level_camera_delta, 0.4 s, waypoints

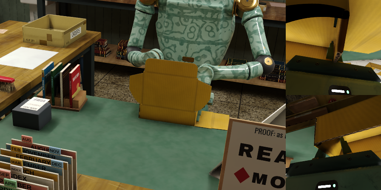R 63 803 1689, -9 86 -49, 96 -4 -26, 41. L 277 820 1591, -17 81 -56, 96 0 -29, 2. Base. Camera 839, 2 41 91, 100 -5 0

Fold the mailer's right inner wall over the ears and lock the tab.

R498519499501500506497 L500506502501501500498 B500500500
